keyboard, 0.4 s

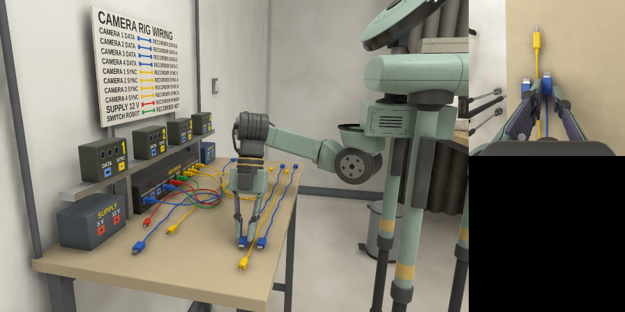R 26 351 709, -7 96 -27, -96 0 26, 17. Base. Camera 381, 0 23 97, 100 0 0

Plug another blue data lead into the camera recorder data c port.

> a34 r44 w21 e12 x17
